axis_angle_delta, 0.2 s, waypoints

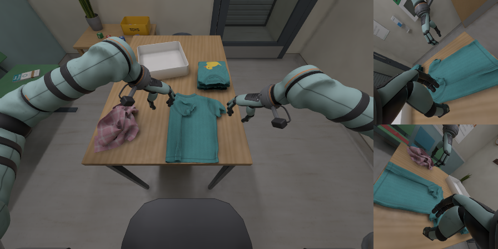R 437 -173 928, 0 0 -100, 62 78 0, 34, tips 13 16 104, 17 63 105, 3 63 105. L 467 86 952, 2 12 -99, -41 91 10, 40, tips 13 -13 105, 18 -66 105, 4 -65 106. Base. Head 0 48. Camera 156 0 1318, 54 0 -84, 0 -100 0

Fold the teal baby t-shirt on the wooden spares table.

right position: 2.2 0.0 -0.6; rotation: 0.00 -0.05 -1.00 9.0; thumb: 0.0 0.0 0.0; index: 0.0 0.0 0.0; middle: 0.0 0.0 0.0
left position: -2.7 -1.6 -0.7; rotation: -0.28 0.20 -0.94 5.3; gripper: 4.0; thumb: 0.0 0.0 0.0; index: 0.0 0.0 0.0; middle: 0.0 0.0 0.0
base: 0.0 0.0 0.0
